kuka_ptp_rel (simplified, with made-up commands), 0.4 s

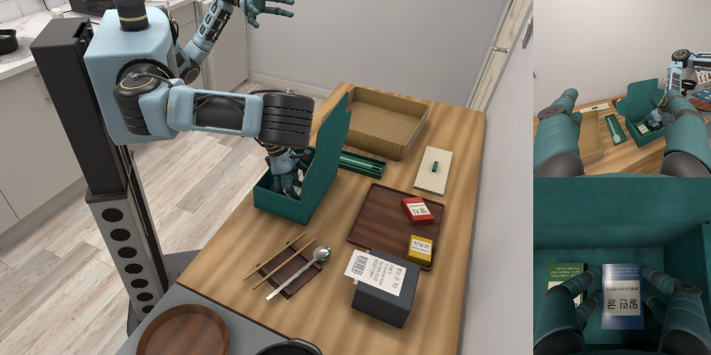R joints 95 30 -126 121 -124 79 50, 412 -159 35, 35 -29 -89, -63 -77 0, 50, tips 19 -33 131, 19 33 131, -19 34 131, -19 -34 131. L joints 8 36 31 127 -69 77 -123, 419 228 405, 46 -88 -7, -89 -46 -4, 112, tips 19 66 131, 19 -66 131, -19 -66 131, -19 66 131. Torso joints 750. Base. Camera 183 -888 730, 14 75 -65, 98 -19 0

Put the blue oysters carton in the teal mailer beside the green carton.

R: PTP_REL {A1 0.17, A2 0.12, A3 0.07, A4 0.18, A5 0.13, A6 0.09, A7 -0.06}
R: GRIP(69.6)
R: SET_thumb({thumb_x 0.0, thumb_y -10.0, thumb_z 0.0})
R: SET_index({index_x 0.0, index_y 10.1, index_z -0.1})
R: SET_middle({middle_x 0.0, middle_y 14.1, middle_z 3.0})
R: SET_ring({ring_x 0.0, ring_y -12.1, ring_z 2.1})
